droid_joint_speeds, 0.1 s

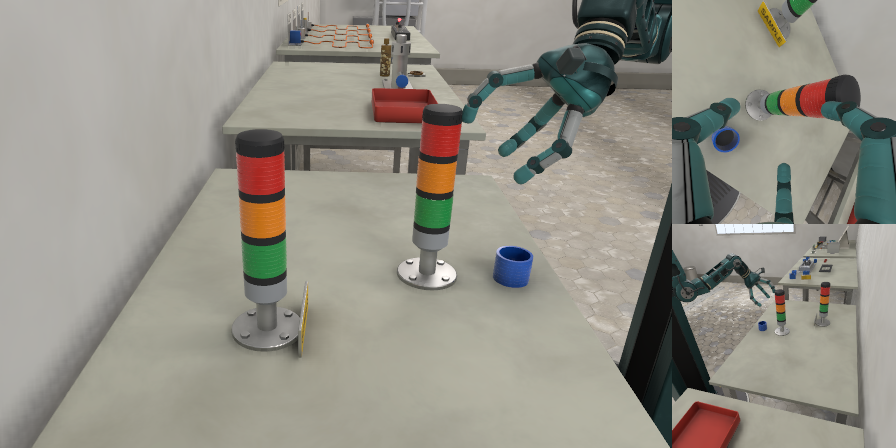R joints -63 2 112 4 -76 105, 338 344 210, 67 7 -74, 45 -83 33, 104, tips 0 -63 153, 48 28 152, -55 32 153. Torso joints 812. Base. Camera 420 1091 424, 16 -89 -42, -98 -19 2

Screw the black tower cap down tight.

[0.14, 0.32, -0.41, 0.09, 0.08, -0.14, 0.26, 0.000, 0.000, 0.000, 0.015, 0.011, 0.009, 0.000, 0.000, 0.000, 0.000, 0.000, 0.000, 0.00]
